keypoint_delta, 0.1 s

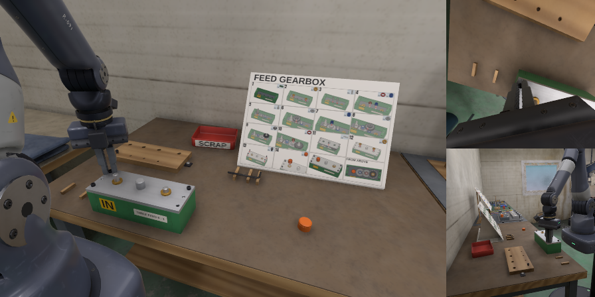R -271 314 461, 0 100 0, 94 0 34, 9. Base. Camera 394, 1 48 88, 100 -2 0

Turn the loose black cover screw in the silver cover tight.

R501499500488501498507501505 B500500500
